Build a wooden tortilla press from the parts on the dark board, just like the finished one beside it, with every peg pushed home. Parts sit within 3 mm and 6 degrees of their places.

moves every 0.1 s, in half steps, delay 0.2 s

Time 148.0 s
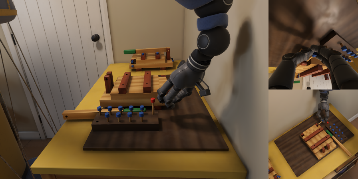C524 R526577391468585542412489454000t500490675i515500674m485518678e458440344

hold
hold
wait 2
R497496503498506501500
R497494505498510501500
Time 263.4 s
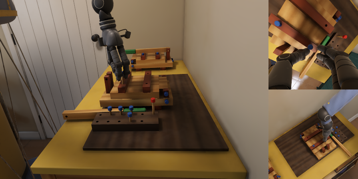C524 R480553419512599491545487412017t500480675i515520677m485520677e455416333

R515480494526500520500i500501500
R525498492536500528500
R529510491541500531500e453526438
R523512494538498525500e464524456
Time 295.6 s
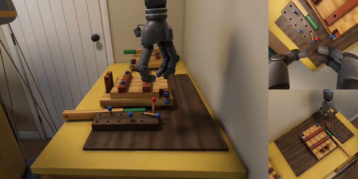C524 R514552381499600500578500562026t500475659i515523660m485524660e438433313

R498572501
R499576504499502498500
R496578501
R496570501
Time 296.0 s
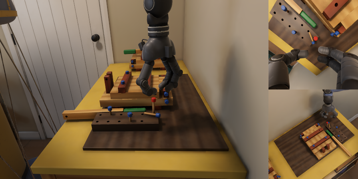C524 R515567381499600500582501557026t500475659i515523660m485524660e439440316

R496556501
R497536503
R498516501
hold
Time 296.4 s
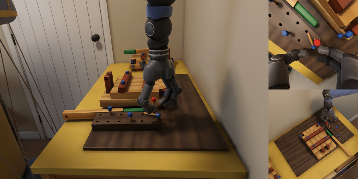C524 R515579381499600500582500557026t500475659i515523660m485524660e440446319

hold
R497496503
hold
hold
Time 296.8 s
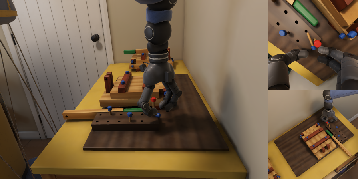C524 R515580381500600500582500557026t500475659i515523660m485524660e440447319

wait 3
R497506503500502500500
R497516503
R497522503500504500500
R499518502
R497510503
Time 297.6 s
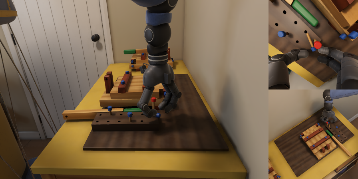C524 R514583381500600500583500556026t500475659i515523660m485524660e440449320

hold
hold
hold
R499498502
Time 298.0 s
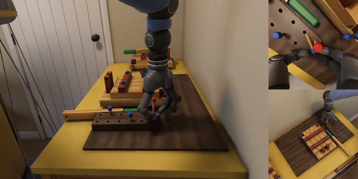C524 R514585381500600500584500555026t500475659i515523660m485524660e440449320

R499500502
R499502502
R499504502
R497504503
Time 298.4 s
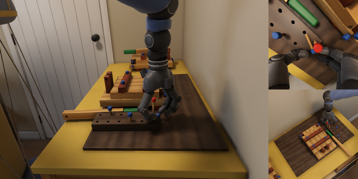C524 R514586381500600500584500555026t500475659i515523660m485524660e440450320

R496504501
R498502501
R498496501
hold
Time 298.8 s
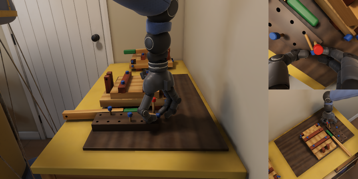C524 R514587381500600500584500555026t500475658i515523660m485524660e440451321

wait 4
Rt500499501i500499500m500499500
Rt500504500i500495500m500495500
Ri500495500
Rt500504500i500495500m500495500
Rt500503500i500495500m500495500
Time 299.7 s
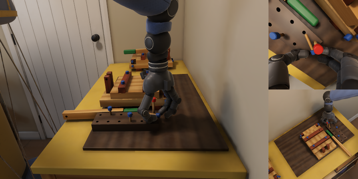C524 R514587381500600500584500555019t500478659i515520660m485520660e440450321

Rt500503500i500500499m500495500
R496498501t500503500i500500499m500495500
Rt500504500m500495500
Rt500504500m500495500
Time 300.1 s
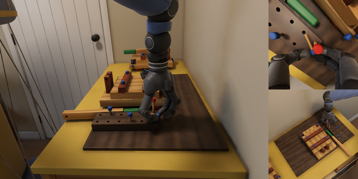C524 R514587381500600500584500555013t500481658i515519661m485514660e440451321

Rt500504500m500495500
R499500502t500504500m500495500
hold
Rt500498500m500500499
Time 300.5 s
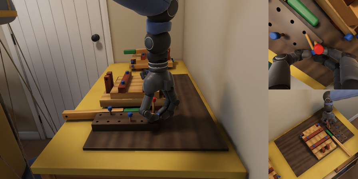C524 R514587381500600500584500555006t500486658i515520661m485509660e440451321

R499498502t500499500i500497499m500500499
Rt500501499m500499499
hold
R496496501i500497499
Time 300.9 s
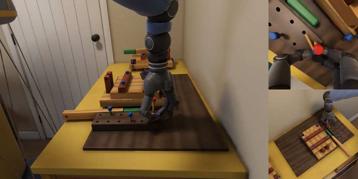C524 R514587381500600500584500555005t500486658i515519660m485507659e440451321

hold
Rt500500501
hold
Rt500501500
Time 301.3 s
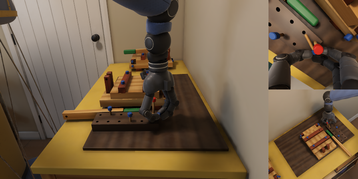C524 R514587381500600500584500555003t500487657i515519661m485506659e440451321

Rm500499500
R496494501i500496498
Rt500502499
hold
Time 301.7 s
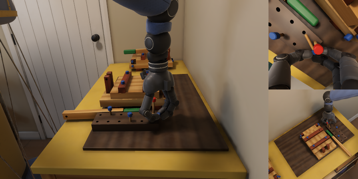C524 R514587381500600500584500555003t500487658i515519661m485506659e440451321

R499494502i500495497m500499499
R499492502
R497492503i500495498m500499500
R496494501i500497499
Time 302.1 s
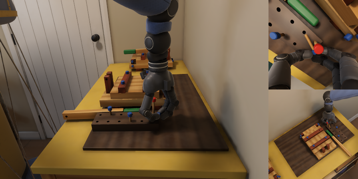C524 R514587381500600500584500555002t500487658i515518660m485505659e440450321

hold
Ri500497499
R499496502i500496499
hold
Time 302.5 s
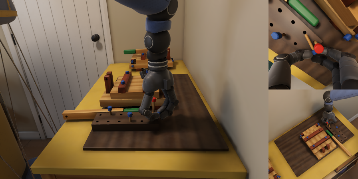C524 R514586381500600500584500555001t500487658i515518660m485505659e440450320

hold
Rt500502499m500499500
R498494501t500505497i500494497m500497498
R498490499t500509495i500491495m500494496
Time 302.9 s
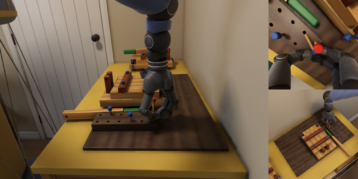C524 R514586381500600500584500555001t500487658i515518660m485504659e440450320

R499484496t500510495i500489495m500494497
R498476494
R500460492m500495498
R499444490t500509495i500488494
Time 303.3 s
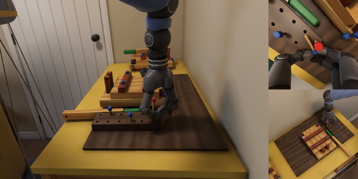C524 R514583380500600500584500555000t500489657i515518660m485501657e439449319

R500418492
R497400497498498501500e495456483
R493396504498492501500e498452486
R485408512498482501500e494460485
